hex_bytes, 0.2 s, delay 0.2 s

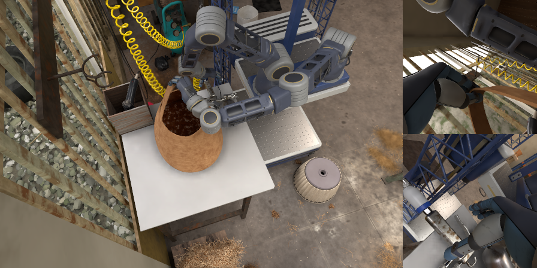R -41 1178 917, 0 100 0, 91 0 42, 81, tips 13 -8 104, 17 87 105, 3 86 105, -11 87 102. L -154 874 683, -64 47 60, 14 85 -51, 0, tips 13 -29 105, 18 -41 105, 4 -39 106, -10 -38 102. Camera 1256, -6 88 47, 100 7 0

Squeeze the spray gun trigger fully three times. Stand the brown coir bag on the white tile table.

8427C576180080080000E8008008008008008008008008008008008006EB7F56F879567F722FEB800800800800800800800800800800800800
